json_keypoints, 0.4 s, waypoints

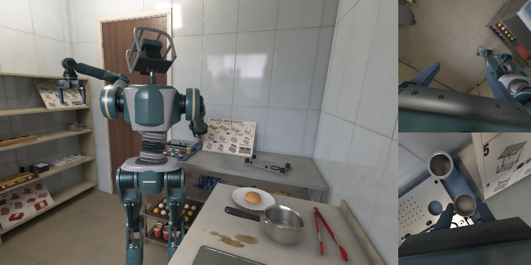R 636 -290 112, 25 -23 -94, -69 -72 -1, 52. L 154 472 425, 0 0 -100, 0 -100 0, 110. Base. Camera -1039 -165 519, 97 -8 -22, -8 -100 3
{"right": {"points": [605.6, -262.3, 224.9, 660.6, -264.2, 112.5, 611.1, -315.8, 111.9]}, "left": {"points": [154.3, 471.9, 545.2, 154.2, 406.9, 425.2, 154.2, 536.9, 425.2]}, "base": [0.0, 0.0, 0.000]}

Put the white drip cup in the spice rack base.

{"right": {"points": [529.2, -255.3, 243.1, 580.0, -255.9, 130.1, 541.0, -303.7, 129.7]}, "left": {"points": [154.1, 471.9, 545.2, 154.2, 407.0, 425.2, 154.2, 537.0, 425.2]}, "base": [0.0, -0.1, 0.000]}
